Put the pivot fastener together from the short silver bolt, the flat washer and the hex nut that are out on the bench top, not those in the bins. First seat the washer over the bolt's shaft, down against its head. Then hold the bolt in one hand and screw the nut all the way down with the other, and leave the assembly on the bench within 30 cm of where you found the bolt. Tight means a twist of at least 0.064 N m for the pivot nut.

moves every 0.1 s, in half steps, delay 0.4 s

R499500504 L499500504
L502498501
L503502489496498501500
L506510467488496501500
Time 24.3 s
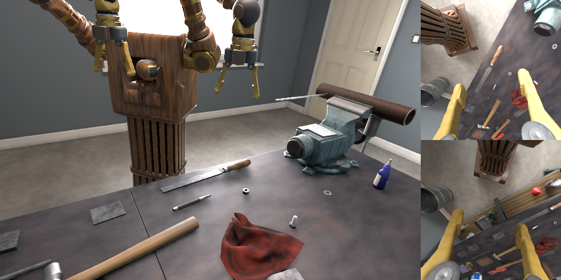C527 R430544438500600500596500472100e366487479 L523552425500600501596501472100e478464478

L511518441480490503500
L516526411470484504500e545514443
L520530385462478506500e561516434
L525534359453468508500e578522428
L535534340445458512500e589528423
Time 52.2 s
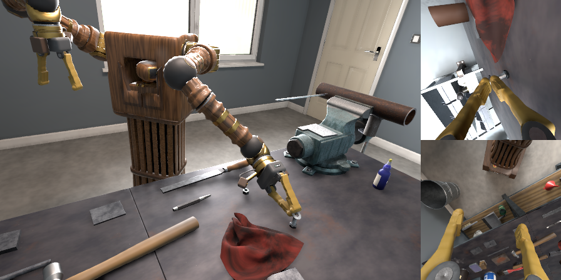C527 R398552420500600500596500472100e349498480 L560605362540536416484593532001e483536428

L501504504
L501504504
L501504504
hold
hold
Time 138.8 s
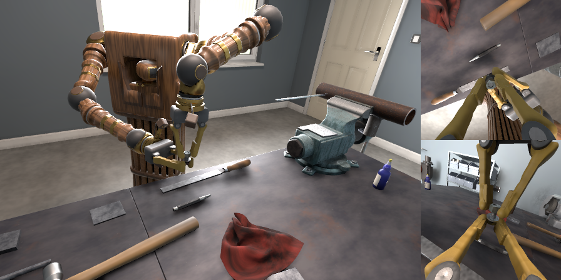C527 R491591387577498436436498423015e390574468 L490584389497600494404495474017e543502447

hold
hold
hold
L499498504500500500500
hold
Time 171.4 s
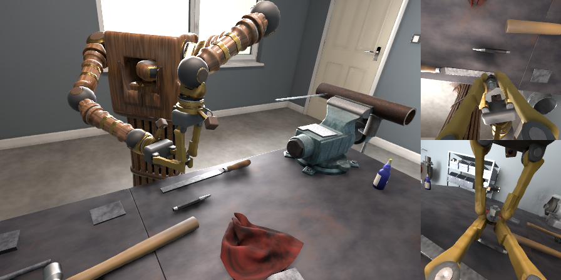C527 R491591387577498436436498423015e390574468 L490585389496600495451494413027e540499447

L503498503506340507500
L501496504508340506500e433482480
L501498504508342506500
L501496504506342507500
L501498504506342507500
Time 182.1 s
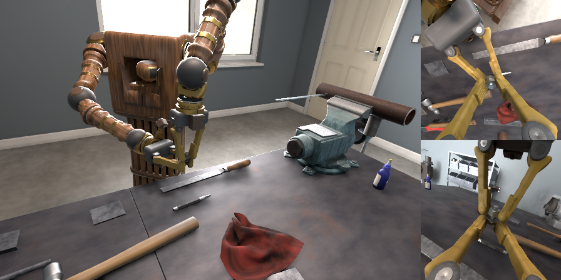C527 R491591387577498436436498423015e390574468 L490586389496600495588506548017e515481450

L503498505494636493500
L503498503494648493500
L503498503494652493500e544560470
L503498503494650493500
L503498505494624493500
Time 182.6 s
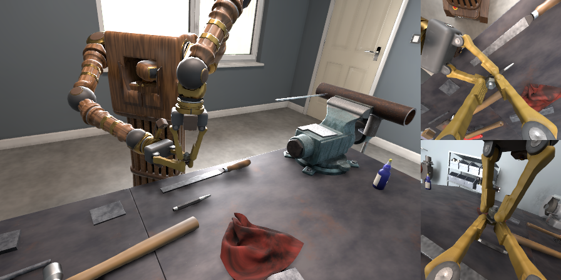C527 R491591387577498436436498423015e390574468 L490586389496600495600504505017e521484449

L503498505495594495500
L503498505497570497500
L503498503497558497500
L503498503499552496500
L503498503497550497500
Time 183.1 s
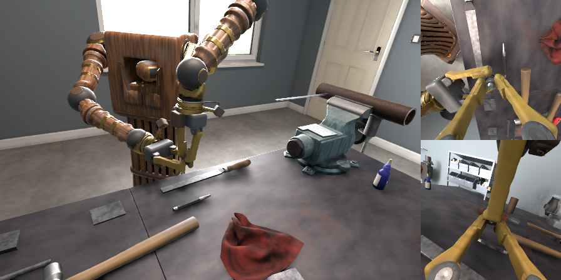C527 R491591387577498436436498423015e390574468 L490586389496600495554498416017e532491448

L503498505497550497500
L505498505498550499500e498534476
L505498505498552499500
L503498503499552496500
L503498503499550496500
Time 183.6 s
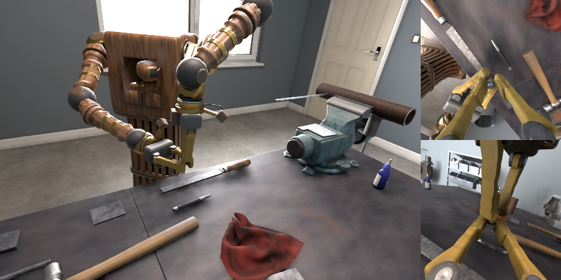C527 R491591387577498436436498423015e390574468 L490586389496600495520496402017e534493448

L503498503497556497500
L503498503497582495500
L505498505495612495500e502540475
L505498505494636493500
L503498503494640493500
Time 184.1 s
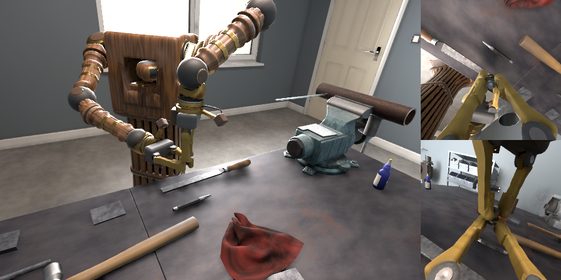C527 R491591387577498436436498423015e390574468 L490586389496600496482495402017e537497447

L503498503495606495500
L503498503497562497500
hold
hold
hold
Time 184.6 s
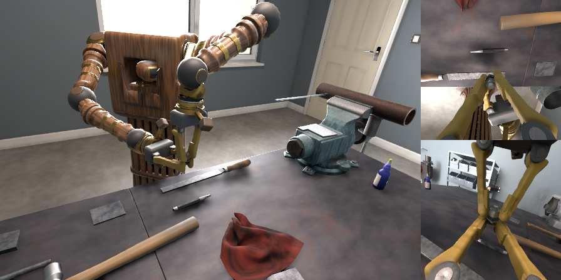C527 R491591387577498436436498423015e390574468 L490586389496600495423494436017e541501447

hold
L501498504500500500500
hold
hold
hold
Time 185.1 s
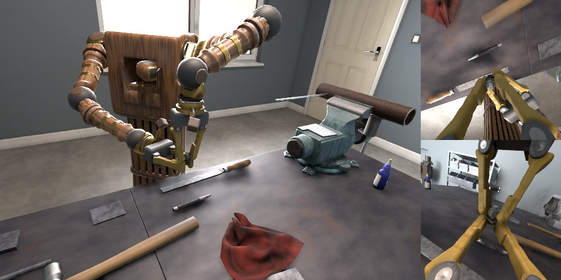C527 R491591387577498436436498423015e390574468 L490586389496600495409494459017e542502447

L501498504500500500500
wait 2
L502498506
L502498506500500500510
L503498505500496500500
L505498503500488500500
L505498503501458502500
L503498503503418503500
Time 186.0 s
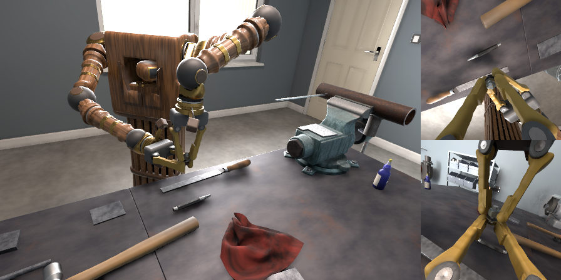C527 R491591387577498436436498423015e390574468 L489586389496600495408494460017e542502446

L501496504503382505500
L501496504504362507500e454484481
L501496504504354507500
L503498505506350507500
L503498503506350507500
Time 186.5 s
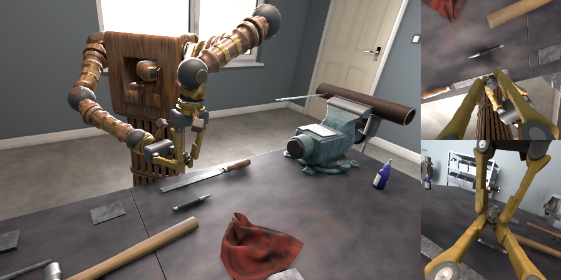C527 R491591387577498436436498423015e390574468 L490586389496600495417494444027e541501447

L503496503506348507500e444484482
L501496504506348507500
L501496504506350507500
L501496504504378507500
L501498504501422504500
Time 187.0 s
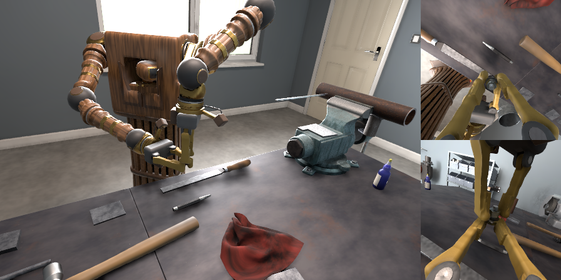C527 R491591387577498436436498423015e390574468 L490586389496600495509496400027e534492448

L503498503501462502500
hold
hold
hold
L502498506500500500483
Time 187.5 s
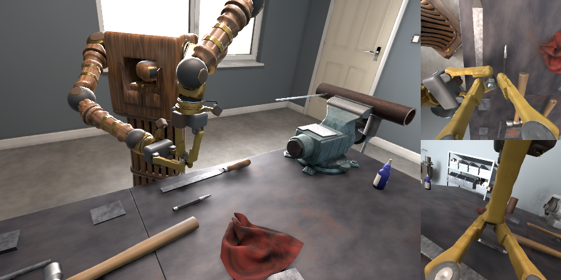C527 R491591387577498436436498423015e390574468 L490586389496600495579500439027e527487449

L501498504500504500500
L501498504499510498500
L501498504498522499500
L501498504498534499500
L501498504498544499493
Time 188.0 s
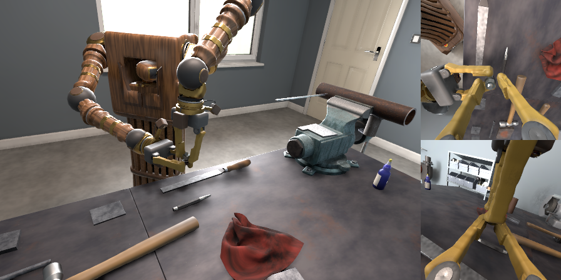C527 R491591387577498436436498423015e390574468 L490586389496600495581500442024e527487449

L501498504497548497500
L501498504497550497500e503536472
L501498504497550497500
L503498503499550496500
L503498503499550496500
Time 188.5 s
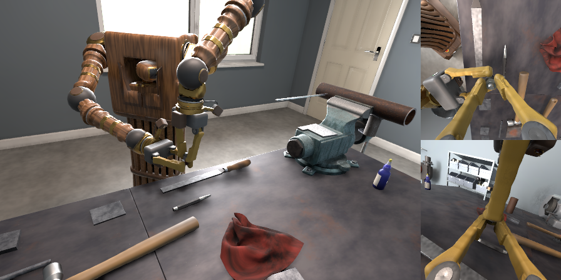C527 R491591387577498436436498423015e390574468 L490586389496600495571499430016e528488449

L503498503499548496500
L502498506497550497500
L502498506497550497500
L502498506497550497500
L501498504499548496500
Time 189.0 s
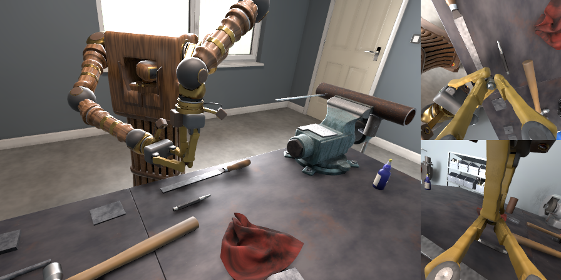C527 R491591387577498436436498423015e390574468 L490586389496600495541497409016e532492448

L501498504499548498500
L503498503499550498500
L503498503497550497500
L503498505497550497500e495532474
L502498506497550497500
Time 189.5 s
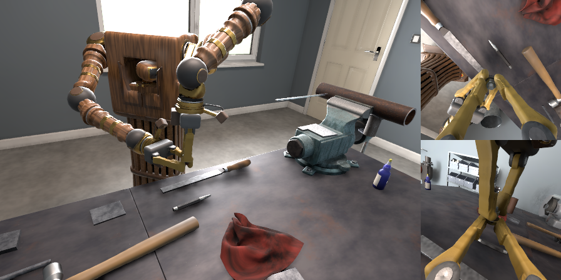C527 R491591387577497436436498423015e390574468 L490586389496600495508495400016e535494448

L503498505499550496500
L503498505499548496500
L502498506499540498500
L502498506499530498500
L502498506499522498500
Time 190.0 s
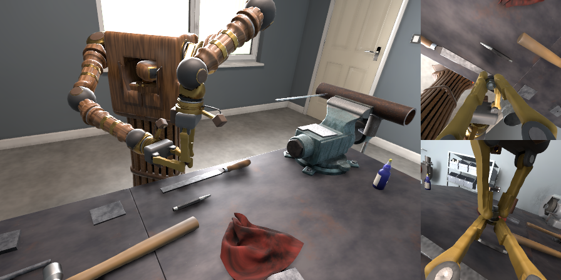C527 R491591387577497436436498423015e390574468 L490586389496600495478494403016e537496447

Re503488495 L499498504500498500500
R500490515500500500500
L502498506
hold
hold
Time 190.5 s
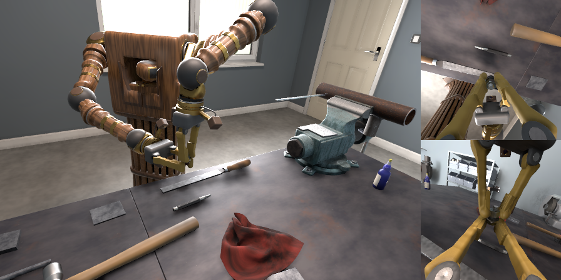C527 R491591387577498436436498423015e390574468 L490586389496600495454494411016e539498447

hold
R499492513500502500530
hold
hold
hold
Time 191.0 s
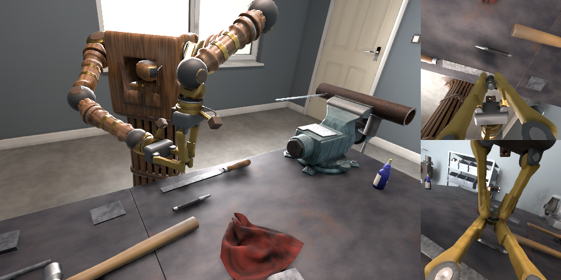C527 R491591387577498436436498423015e390573468 L490586389496600495457494410016e538497447

hold
R494492518
R489490521
R479490530 L509498502
R467490540 L518498499
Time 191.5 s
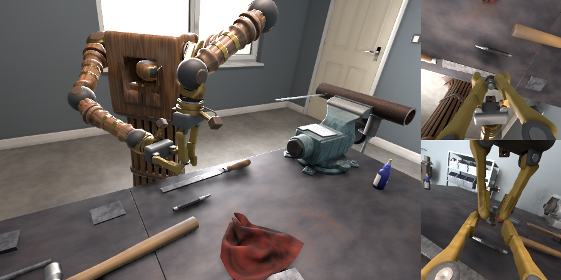C527 R491591387577498436436498424045e390573468 L490586389496600495457494410016e538497447

R452492552 L534500495
R434494565 L549500491500498500500
R424494572e400504514 L565502487500494500500
R418494575500500500500e400506520 L578504482500486500500
R424496572 L593504478502478499500
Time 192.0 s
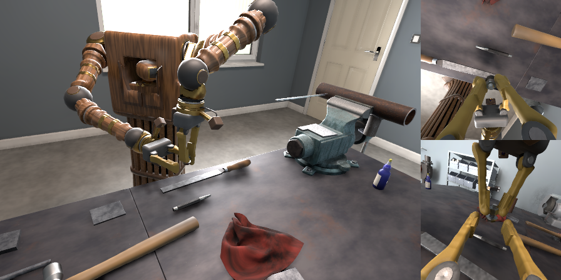C527 R488591389576498435435498424045e386573468 L490586389496600495457494410016e539497447

R432494565 L607506476501468498500
R448494553 L623506472501458498500
R463494541 L635506469503450497500e511542485
L642506467504444499500
R491494515 L647508468504442499500
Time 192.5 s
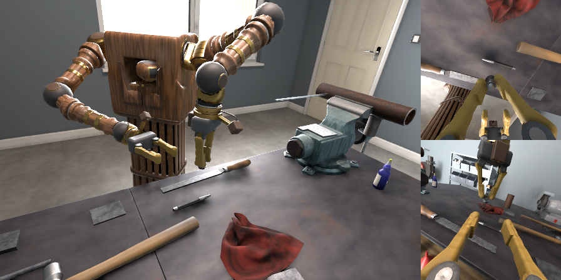C527 R474592401576499435435498424045e367571470 L502587385496600495462494408016e545501449

L649510469503442497500
L647512470503444497500
L634524473503450497500
L618540477503458497500
L591556483501470498500
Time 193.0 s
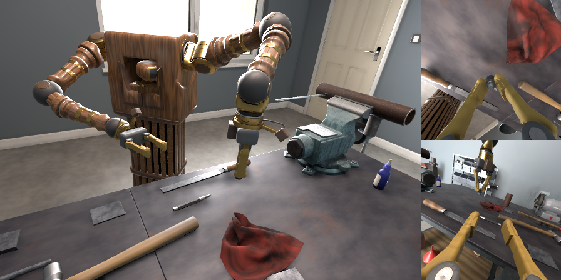C527 R466592408576499435435498424045e357571473 L530589377497600497498497400016e552508451

L565566489
L540566496499492498500
L523562502
L512550505
L504538507
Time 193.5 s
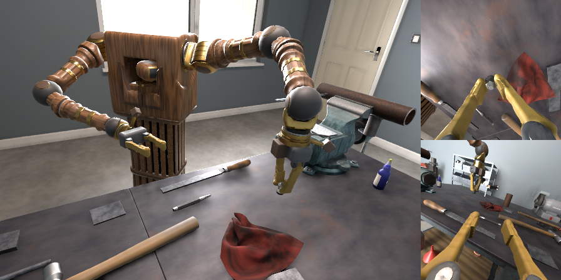C527 R466592408576499435435498424045e357571473 L552595371498600499526500403016e551515447

L500524508
L500512508
hold
hold
hold
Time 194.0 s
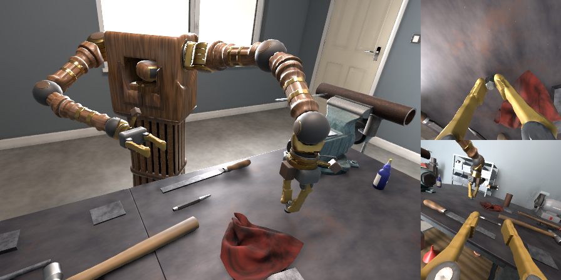C527 R466592408576499435435498424045e357571473 L558608369499600499529500404016e549524443

hold
hold
hold
R503494505
hold
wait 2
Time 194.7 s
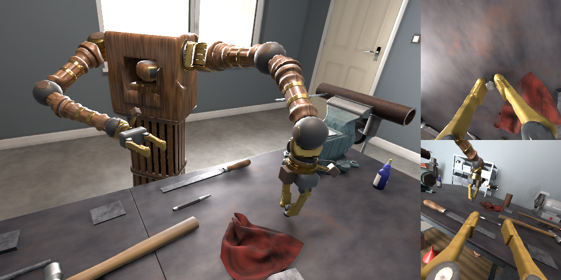C527 R466592408576498435435498424045e357571473 L557610369499600499529500404016e549525442

L498496509
L498498509
L500502508
L500502508
L500502508
L501500510
L501500510
hold
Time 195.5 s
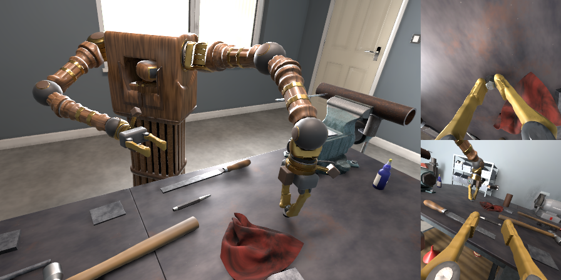C527 R466592408576498435435498424045e358571473 L557610369499600499529500404016e548525442

L501500510
hold
L500500508
hold
R501496504 L500496508
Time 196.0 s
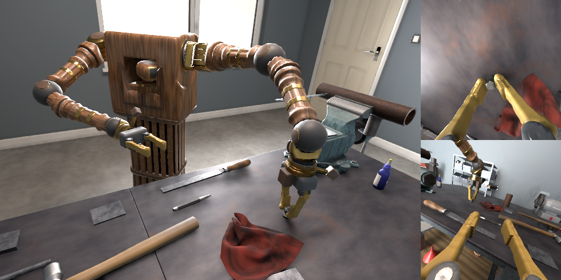C527 R466591408576498435435498424045e358571473 L557611369499600499529500404016e548526442

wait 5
L501496510500500500524
hold
hold
hold
L500492508
L500488508
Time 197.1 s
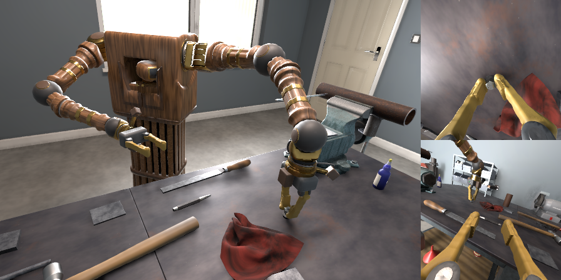C527 R466592408576498435435498424045e357571473 L557612369499600499529500404016e548526442

L500482508
L499466511
L499446513
L498418517
L495392522499498498500
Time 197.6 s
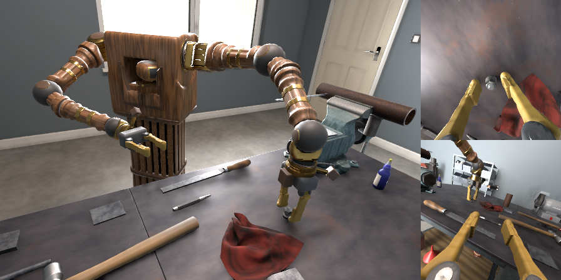C527 R466592408576498435435498424045e357571473 L557611369498600499529500404040e548526442

L492376531
L489374538
L490390540
L491412537
L494440531
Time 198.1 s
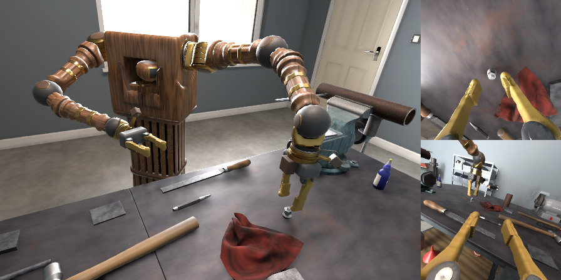C527 R466592408576498435435498424045e357571473 L557601370499600499529499404040e550519445

L497462521
L498478515
hold
L501492510500500500500
hold
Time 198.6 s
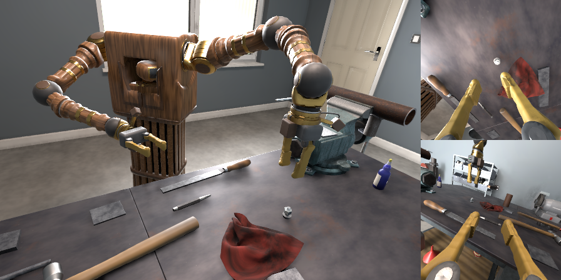C527 R466592408576498435435498424045e357571473 L555581375499600498529499404040e554508454

hold
hold
L502498508
hold
hold
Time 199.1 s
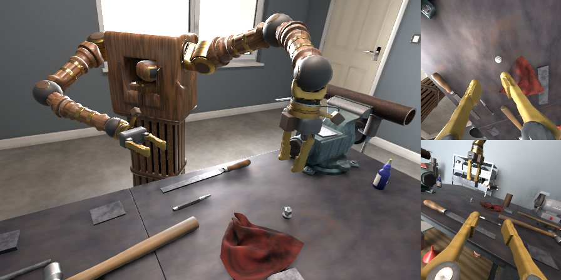C527 R466592408576498435435498424045e357571473 L554579376499600499529499404040e555506455

hold
hold
hold
hold
hold
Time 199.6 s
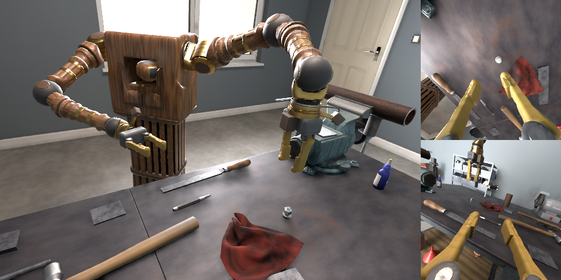C527 R466592408576498435435498424045e357571473 L554579376499600499529499404040e555507455

hold
hold
hold
hold
hold
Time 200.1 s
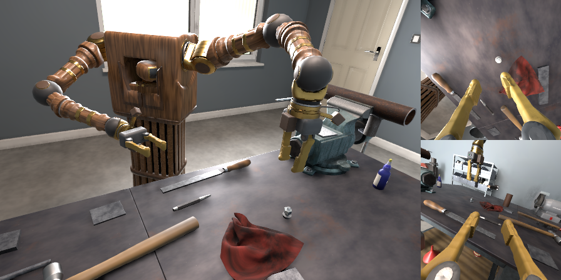C527 R466592408576498435435498424045e357571473 L554579376499600499529499404040e555507455

done
